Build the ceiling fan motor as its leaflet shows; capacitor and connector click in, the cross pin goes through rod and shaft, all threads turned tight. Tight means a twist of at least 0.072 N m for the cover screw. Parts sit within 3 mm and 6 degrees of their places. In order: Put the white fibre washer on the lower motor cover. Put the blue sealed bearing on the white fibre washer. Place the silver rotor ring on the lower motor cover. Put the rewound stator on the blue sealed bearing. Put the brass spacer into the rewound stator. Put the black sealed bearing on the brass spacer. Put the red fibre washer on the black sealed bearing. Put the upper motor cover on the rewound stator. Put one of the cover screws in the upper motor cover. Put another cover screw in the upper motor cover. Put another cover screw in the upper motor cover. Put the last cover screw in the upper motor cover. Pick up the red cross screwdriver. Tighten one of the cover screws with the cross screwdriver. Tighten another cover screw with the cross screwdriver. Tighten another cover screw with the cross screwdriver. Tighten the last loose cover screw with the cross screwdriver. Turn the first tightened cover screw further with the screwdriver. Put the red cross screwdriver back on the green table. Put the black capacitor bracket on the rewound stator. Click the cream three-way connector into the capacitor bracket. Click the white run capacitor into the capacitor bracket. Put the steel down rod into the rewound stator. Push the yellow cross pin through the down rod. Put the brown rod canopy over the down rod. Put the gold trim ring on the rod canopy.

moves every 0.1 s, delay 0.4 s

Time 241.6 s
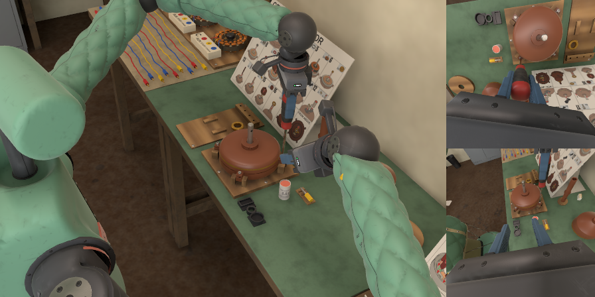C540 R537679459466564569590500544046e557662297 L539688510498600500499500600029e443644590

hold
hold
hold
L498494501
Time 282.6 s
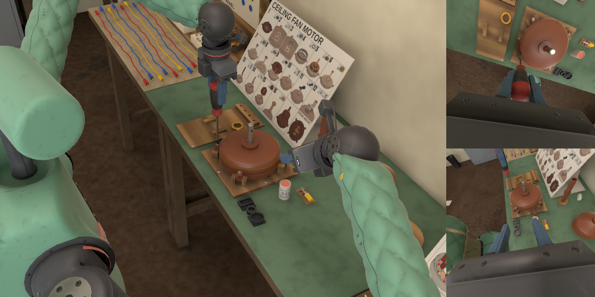C540 R537679459466564569590500544046e557662297 L496688524501600500534500406029e393628597

L499503500500560500500
L499503500500561500500e507515505
L499503500500562500500
L499503500500560499500e507514504
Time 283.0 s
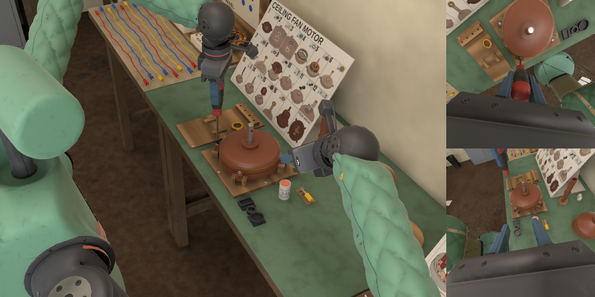C540 R537679460466564569590500544046e557662297 L496688524500600500453500412029e394634600

L499503501500561500500
L499503501500560499500e505514505
L499503501500560500500
L499503500500561499500e507514504
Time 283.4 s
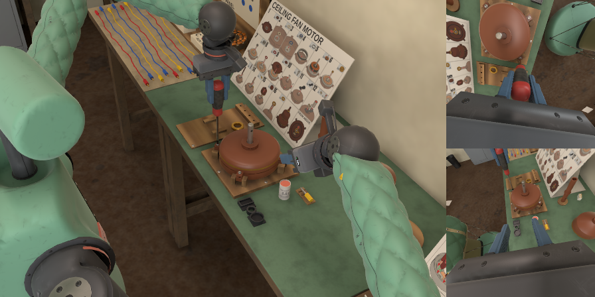C540 R537679460466564569590500544046e557662297 L496688524499600500403499477029e396639601

L499503500500560500500
L499503500500559500500e506513504
L499499500500488500500
hold
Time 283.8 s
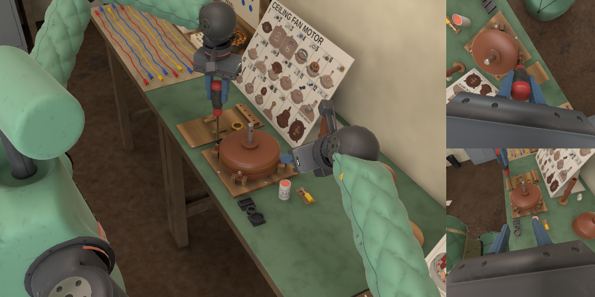C540 R537679460466564569590500544046e557662297 L495688524499600500417499556029e398644603

hold
hold
hold
L499499500500504500500
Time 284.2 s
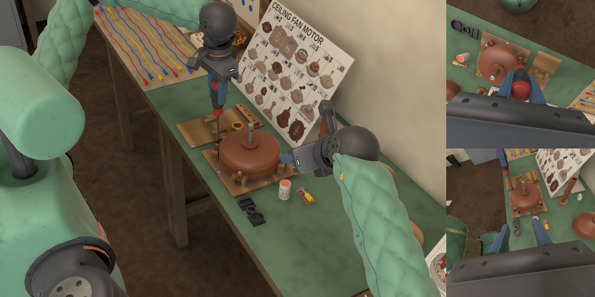C540 R537679460466564569590500544046e557662297 L496688524498600500429499570029e399645603

L499498500500507500500e503499500
L499494500500506500500
L498490499500502499500
L498486499500496499500
L499484499500489500500
